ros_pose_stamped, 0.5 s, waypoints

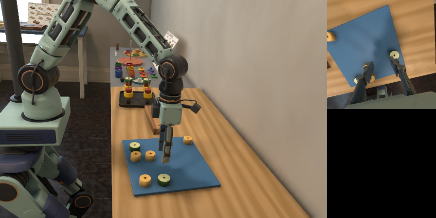R 448 -241 97, 0 0 -100, 0 -100 0, 56. Base. Camera 278 -940 578, 20 89 -42, 98 -17 9
pose: {position: {x: 0.4482, y: -0.2411, z: 0.0970}, orientation: {x: -1.000, y: 0.001, z: 0.001, w: 0.002}}
gripper: {position: 0.0565}
base: {forward: 0.0000, left: 0.0000, turn_left: 0.000}

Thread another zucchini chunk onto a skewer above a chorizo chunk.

pose: {position: {x: 0.4466, y: -0.2950, z: 0.0769}, orientation: {x: -1.000, y: 0.001, z: 0.000, w: -0.002}}
base: {forward: 0.0000, left: -0.0001, turn_left: 0.000}
